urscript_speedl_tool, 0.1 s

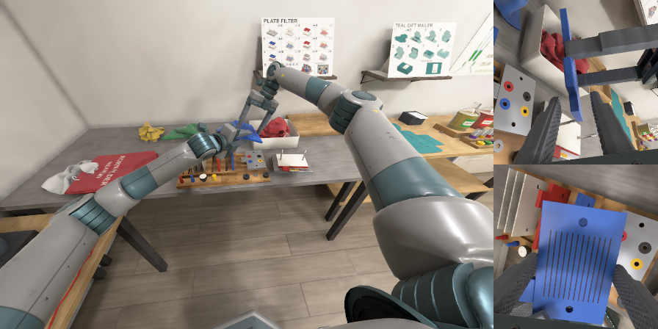R 10 387 695, -43 90 -10, 85 44 28, 99. L -3 382 619, 52 35 78, 44 -89 11, 40. Base. Head -18 41. Camera 611, 0 66 75, 100 0 0

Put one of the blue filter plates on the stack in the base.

speedl(in_tool([0.000, 0.000, 0.000, 0.00, 0.00, 0.00]), a=5) # right
rq_move(77) # right
speedl(in_tool([-0.003, 0.000, -0.063, 0.00, 0.00, 0.00]), a=5) # left
rq_move(176) # left
set_base([0.000, 0.000, 0.00])
set_head([0.00, 0.00])
